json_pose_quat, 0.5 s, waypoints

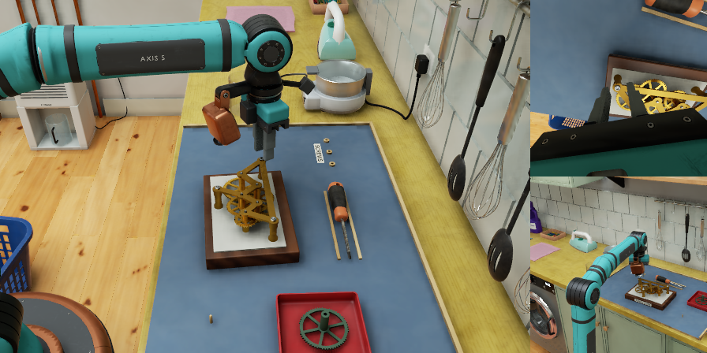R 686 133 117, 0 0 -100, 45 -89 0, 28. Camera 654 -714 694, 3 79 -61, 100 -4 1
{"arm": {"position": [0.686, 0.133, 0.117], "rotation": [0.001, 0.973, 0.231, -0.001], "gripper": 0.028}}

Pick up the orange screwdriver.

{"arm": {"position": [0.804, 0.107, 0.133], "rotation": [-0.002, 0.791, 0.612, 0.001], "gripper": 0.053}}
